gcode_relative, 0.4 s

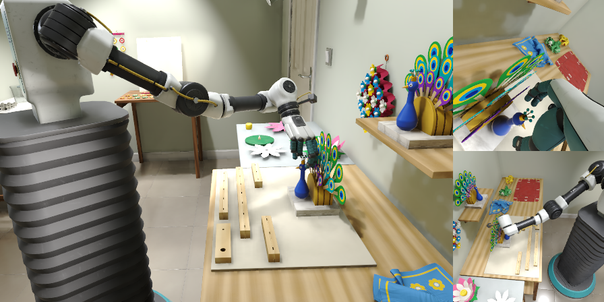R 569 -402 943, -2 0 -100, -23 -97 1, 62, tips 15 8 124, 24 86 126, 6 84 125, -10 40 66, -21 40 59. Base. Camera -149 -1041 1332, 53 77 -35, 82 -57 -4

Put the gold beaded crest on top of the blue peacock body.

G91 G1 X-0.1 Y0.4 Z15.5 A0.0 B0.0 C0.0 S70.2
